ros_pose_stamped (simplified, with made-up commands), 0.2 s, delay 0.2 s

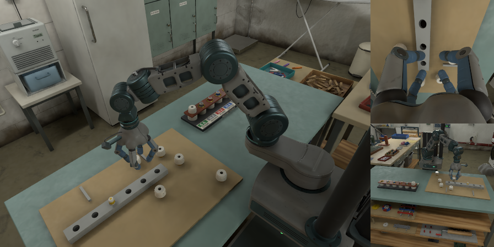R 520 340 123, -1 -1 -100, 71 -71 0, 51, tips 0 -35 157, 35 0 157, 0 35 157, -35 0 157. Base. Camera -38 634 771, 56 -53 -64, -72 -69 -4
pose: {position: {x: 0.5200, y: 0.3395, z: 0.1227}, orientation: {x: 0.923, y: 0.384, z: -0.004, w: 0.002}}
gripper: {position: 0.0508}
thumb: {thumb_x: 0.0000, thumb_y: -0.0351, thumb_z: 0.1569}
index: {index_x: 0.0349, index_y: 0.0000, index_z: 0.1570}
middle: {middle_x: 0.0000, middle_y: 0.0347, middle_z: 0.1572}
ring: {ring_x: -0.0349, ring_y: 0.0000, ring_z: 0.1573}
base: {forward: 0.0000, left: 0.0000, turn_left: 0.000}

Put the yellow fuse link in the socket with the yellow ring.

pose: {position: {x: 0.5019, y: 0.4502, z: 0.1207}, orientation: {x: 0.923, y: 0.384, z: -0.002, w: 0.000}}
gripper: {position: 0.0513}
thumb: {thumb_x: 0.0000, thumb_y: -0.0352, thumb_z: 0.1569}
index: {index_x: 0.0350, index_y: 0.0000, index_z: 0.1570}
middle: {middle_x: 0.0000, middle_y: 0.0354, middle_z: 0.1570}
ring: {ring_x: -0.0355, ring_y: 0.0000, ring_z: 0.1574}
base: {forward: 0.0001, left: 0.0000, turn_left: 0.000}
